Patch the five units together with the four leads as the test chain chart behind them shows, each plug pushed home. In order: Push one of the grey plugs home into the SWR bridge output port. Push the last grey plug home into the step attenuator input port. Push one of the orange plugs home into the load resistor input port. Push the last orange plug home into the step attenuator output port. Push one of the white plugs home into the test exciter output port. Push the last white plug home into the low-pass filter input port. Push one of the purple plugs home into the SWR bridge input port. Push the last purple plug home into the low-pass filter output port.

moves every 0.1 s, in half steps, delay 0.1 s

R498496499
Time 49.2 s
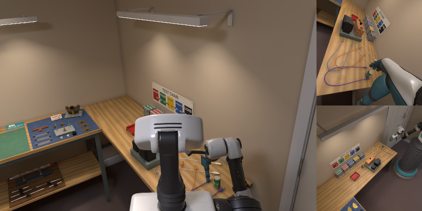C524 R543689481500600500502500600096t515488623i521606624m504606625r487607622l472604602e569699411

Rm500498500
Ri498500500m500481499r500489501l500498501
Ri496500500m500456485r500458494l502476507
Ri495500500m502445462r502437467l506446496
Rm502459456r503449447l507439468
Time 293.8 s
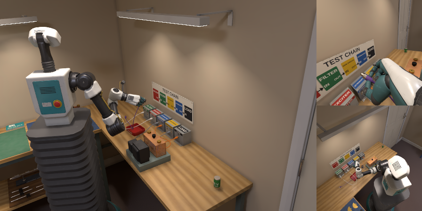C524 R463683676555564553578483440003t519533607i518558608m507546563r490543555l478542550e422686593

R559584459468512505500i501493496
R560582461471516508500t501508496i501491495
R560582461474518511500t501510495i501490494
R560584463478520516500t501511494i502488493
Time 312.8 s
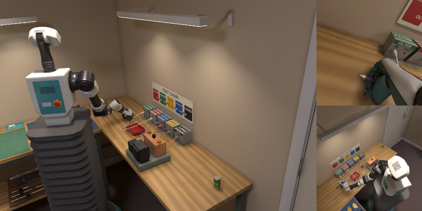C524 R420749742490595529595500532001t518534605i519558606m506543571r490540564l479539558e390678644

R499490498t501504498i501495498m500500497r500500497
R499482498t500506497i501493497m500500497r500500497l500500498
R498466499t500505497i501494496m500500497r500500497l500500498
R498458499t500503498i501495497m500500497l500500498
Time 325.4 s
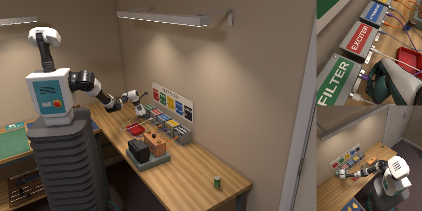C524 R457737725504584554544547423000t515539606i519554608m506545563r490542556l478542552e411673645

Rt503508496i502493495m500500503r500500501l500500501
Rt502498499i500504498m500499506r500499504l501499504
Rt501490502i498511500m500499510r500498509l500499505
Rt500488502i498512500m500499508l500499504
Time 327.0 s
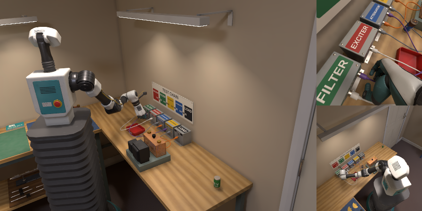C524 R456736724504584554545547424015t517526607i517568608m506543574r490540566l479539560e411674644

R473428485504494493500
R462420475506494492500
R452414469508494492500
R447412467511496493500
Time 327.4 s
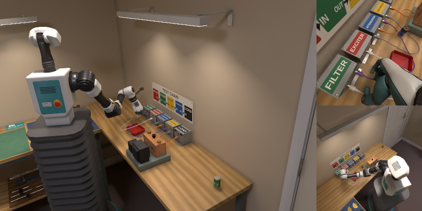C524 R451724722505582557550547427025t516519607i516574608m506543574r490540566l479539560e411679637

R445412467512496497500
R447414467510498499500
R450420470511498501500
R463442477508498500500
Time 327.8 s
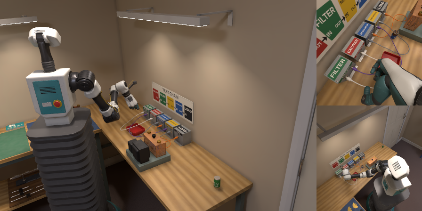C524 R441707715506578563553551432025t516519607i516574608m506543574r490540566l479539560e409683629

R480470489
R493490496502500499500
hold
hold
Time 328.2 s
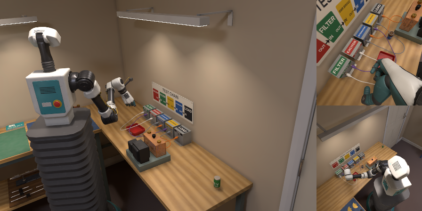C524 R437699713506575566554553434025t516519607i516574608m506543574r490540566l479539560e407685628

hold
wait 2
R496498501
hold
hold
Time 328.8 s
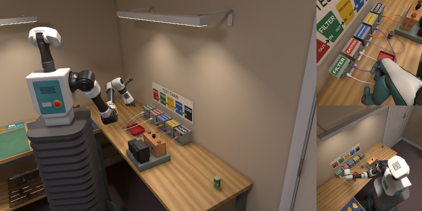C524 R437700713506575566553553434025t516519607i516574608m506543574r490540566l479539560e407685628

hold
hold
hold
hold
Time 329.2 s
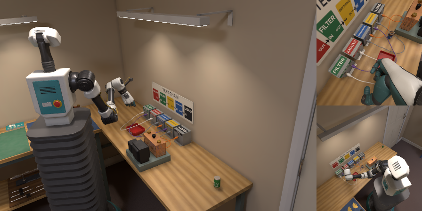C524 R436700713506575566553553434025t516519607i516574608m506543574r490540566l479539560e407685628

hold
hold
hold
hold
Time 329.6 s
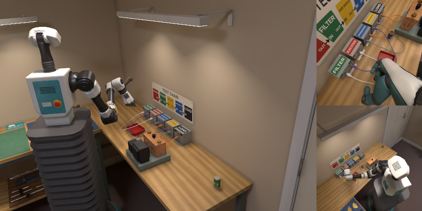C524 R436700713506575566553553434025t516519607i516574608m506543574r490540566l479539560e407685628

done
